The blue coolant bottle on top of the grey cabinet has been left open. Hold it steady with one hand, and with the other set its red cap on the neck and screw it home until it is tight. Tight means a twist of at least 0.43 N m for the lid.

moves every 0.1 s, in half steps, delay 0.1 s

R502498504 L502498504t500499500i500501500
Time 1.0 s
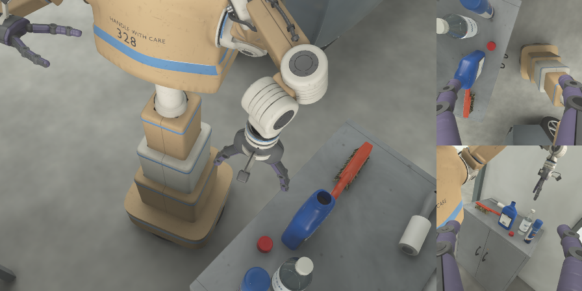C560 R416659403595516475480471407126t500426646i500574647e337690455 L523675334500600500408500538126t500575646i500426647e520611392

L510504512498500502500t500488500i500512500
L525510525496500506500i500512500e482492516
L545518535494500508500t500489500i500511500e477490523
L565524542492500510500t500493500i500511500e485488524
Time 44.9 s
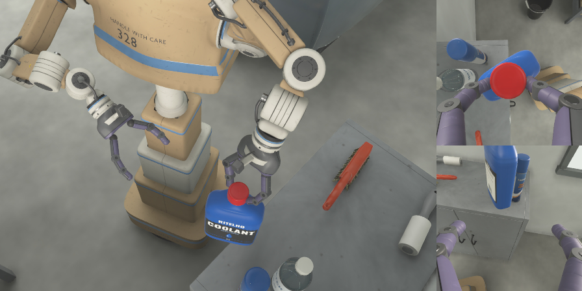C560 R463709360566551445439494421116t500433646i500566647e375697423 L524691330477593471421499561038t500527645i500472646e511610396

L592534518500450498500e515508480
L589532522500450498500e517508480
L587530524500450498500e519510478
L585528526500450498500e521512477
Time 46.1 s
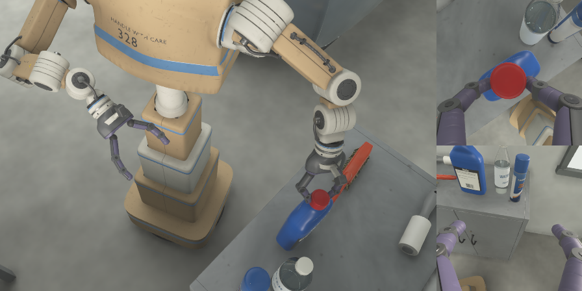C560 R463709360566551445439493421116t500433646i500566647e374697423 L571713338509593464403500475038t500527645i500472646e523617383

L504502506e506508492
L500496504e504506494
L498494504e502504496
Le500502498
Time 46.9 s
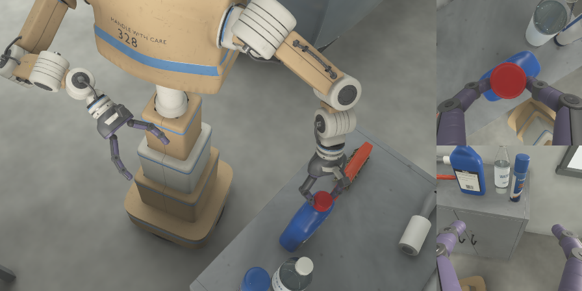C560 R463709360566551445439493421116t500433646i500566647e374697423 L573716338510593464404499472038t500527645i500472646e524618382

L498490504
hold
hold
hold
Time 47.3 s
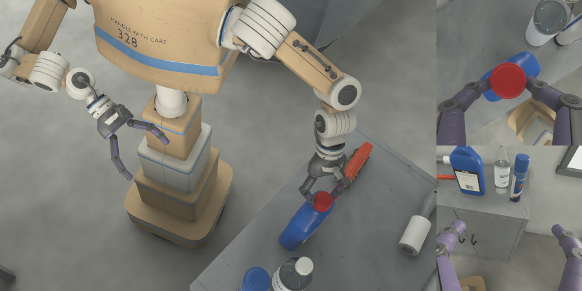C560 R463709360566551445439493421116t500433646i500566647e374697423 L573715338510593464404499472038t500527645i500472646e524618382

hold
hold
hold
hold
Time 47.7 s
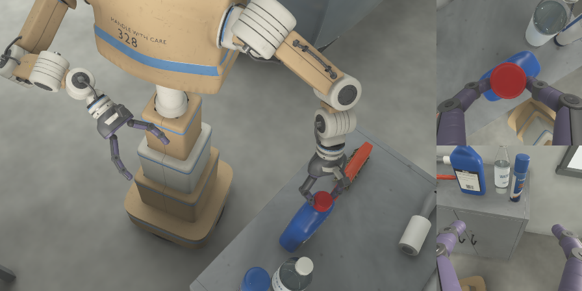C560 R463709360566551445439493421116t500433646i500566647e374697423 L573715338510593464404499472038t500527645i500472646e524618382

hold
L498496506
L498500506
L498502504
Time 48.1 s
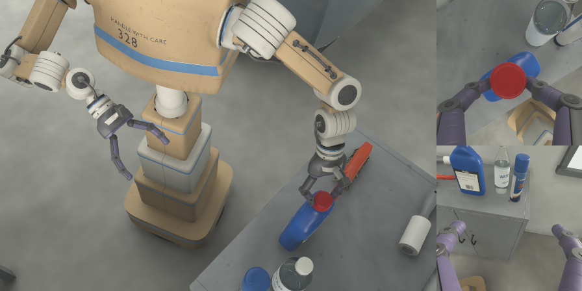C560 R463709361566551445439493421116t500433646i500566647e374697423 L573716338510593464404499472038t500527645i500472646e524619382

L498500504
L498500504
L498500506
L498498506
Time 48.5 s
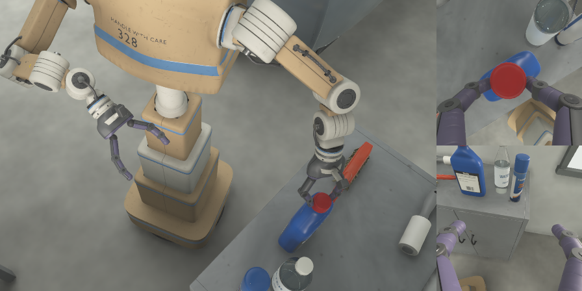C560 R463709360566551445439493421116t500433646i500566647e374697423 L572718338510593464404499472038t500527645i500472646e524620380

L498496506
hold
hold
hold
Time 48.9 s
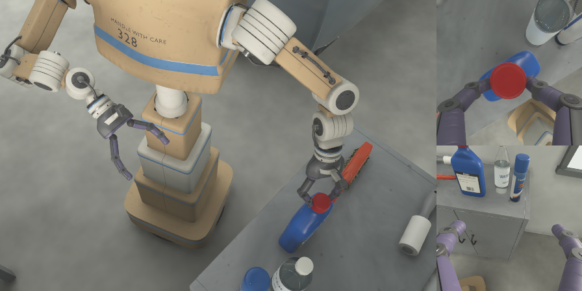C560 R463709361566551445439493421116t500433646i500566647e374697423 L572719338510593464404499472038t500527645i500472646e524620380

L500500504t500475491i500537484
Lt500492498i500512497
Lt500501500i500499500
Lt500503500i500497500
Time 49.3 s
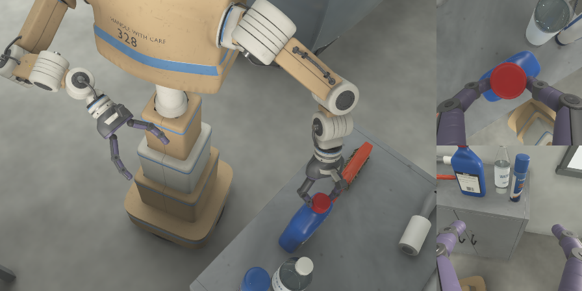C560 R463709361566551445439493421116t500433646i500566647e375697423 L572719338510593464404499472040t500528646i500471646e524620380

Lt500505500i500495500
Lt500511500i500490500
Lt500511500i500492500
Lt500506500i500495500
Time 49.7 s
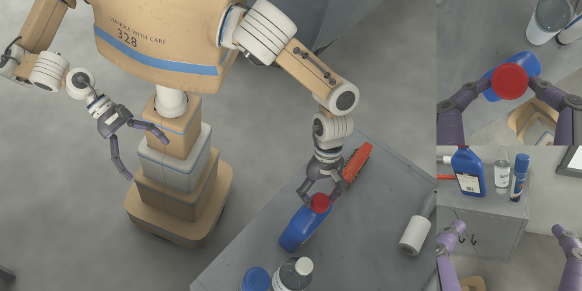C560 R463709360566551445440493421116t500433646i500566647e375697423 L573719338510593464404499472056t500536646i500464646e525620380

Lt500501500
Lt500499500
Lt500499500
hold
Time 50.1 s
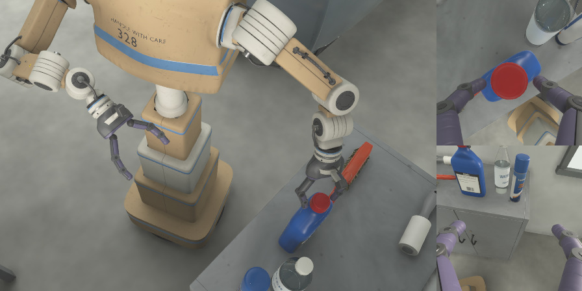C560 R463709361566551445439493421116t500433646i500566647e375697423 L572719338510593464404499472062t500540646i500461646e525620380

hold
hold
hold
hold
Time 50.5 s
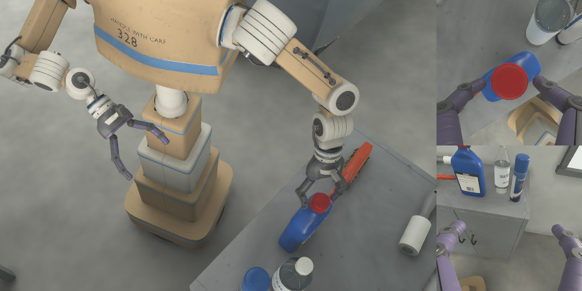C560 R463709361566551445439493421116t500433646i500566647e375697423 L572719338510593464404499472061t500539646i500461646e525620380

L498474504500500498500t500506500i500493500
L496450506e487476526
L490436518
L487434530t500502500
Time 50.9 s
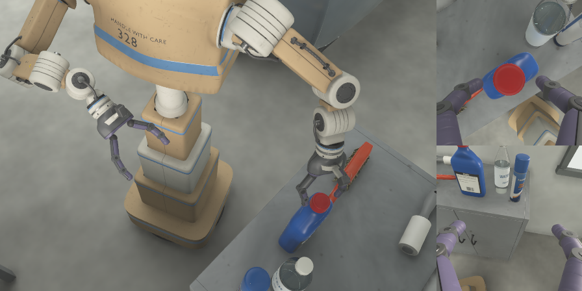C560 R463709360566551445439494421116t500433646i500566647e374697423 L572711339510593464404500472073t500545646i500456646e522616385

L483436540
L479444545
L481454543
L485466534
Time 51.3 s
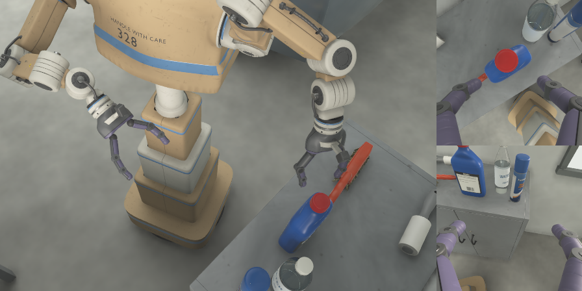C560 R463709361566551445440494421116t500433646i500566647e375697423 L568699347511593464404500472074t500545646i500455646e515610395

L492480518
hold
L500496502
hold
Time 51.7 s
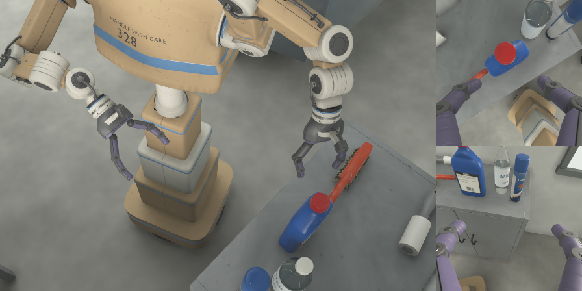C560 R463709360566551445439494421116t500433646i500566647e375697423 L567697349511593464404500472074t500545646i500455646e514609397

L498496506
hold
hold
hold
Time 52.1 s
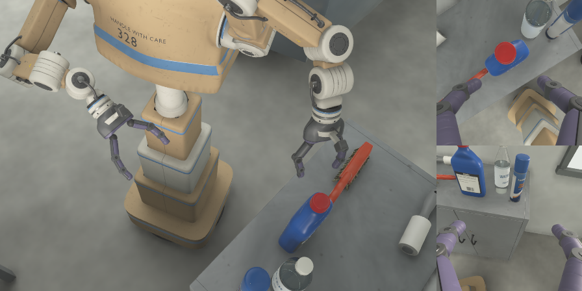C560 R463709361566551445439493421116t500433646i500566647e375697423 L567697349510593464404500472074t500545646i500455646e514609398

hold
hold
hold
hold
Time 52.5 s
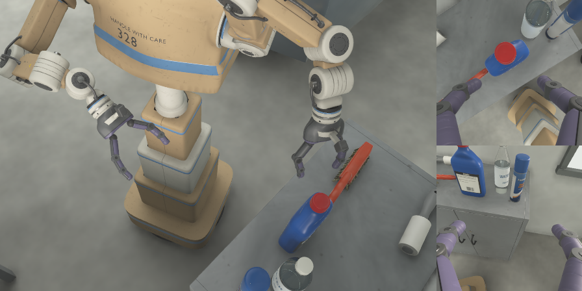C560 R463709361566551445439494421116t500433646i500566647e375697423 L567697349510593464404500472074t500545646i500455646e514609398

hold
hold
hold
hold
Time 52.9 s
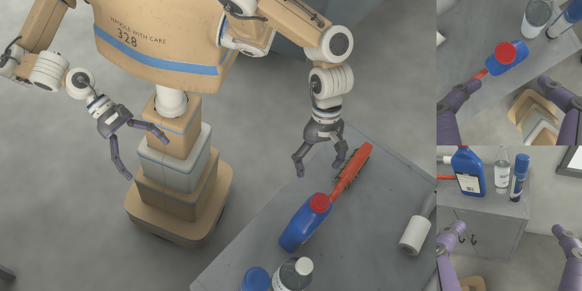C560 R463709361566551445439493421116t500433646i500566647e375697423 L567697349510593464404500472074t500545646i500455646e514609398

done
